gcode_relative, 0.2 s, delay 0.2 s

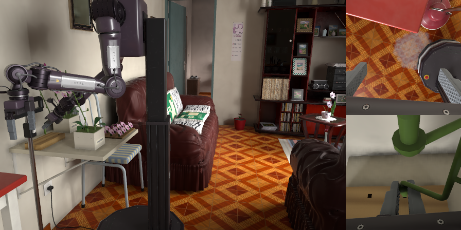R 591 -181 91, 72 -8 -69, -11 -99 0, 12. L 342 439 253, 0 0 -100, 0 -100 0, 110. Base. Camera -240 1373 542, 4 -97 -23, -100 -4 0

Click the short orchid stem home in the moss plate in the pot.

T1 G91 G1 X-38.8 Y-18.2 Z19.0 A0.0 B0.0 C0.0 S0.0
T2 G91 G1 X-0.1 Y-0.5 Z0.2
